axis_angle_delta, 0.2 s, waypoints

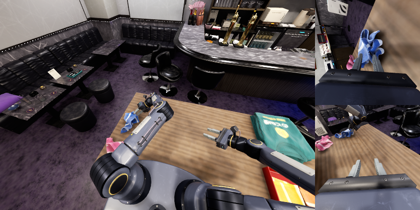R 411 -214 206, 44 75 -50, 86 -50 0, 41. L 524 329 72, -41 65 -64, 34 -54 -77, 30. Base. Camera 48 18 823, 63 16 -76, 25 -97 0

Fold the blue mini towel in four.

right position: 0.0 0.0 0.0; rotation: 0.96 0.28 0.00 0.3
left position: -0.8 1.0 -1.2; rotation: 0.06 0.38 -0.92 0.1
base: 0.0 0.0 0.0
